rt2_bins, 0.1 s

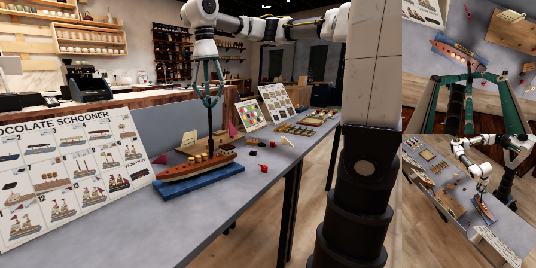R 445 12 274, -2 -5 -100, -25 -97 5, 5, tips 0 -6 199, 9 6 199, -8 5 199. Base. Camera -13 535 386, 66 -69 -30, -73 -68 -3

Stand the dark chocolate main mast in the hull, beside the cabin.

0 128 128 128 128 128 128 255 128 128 128 128 128 128 128 128 128 128 128 128
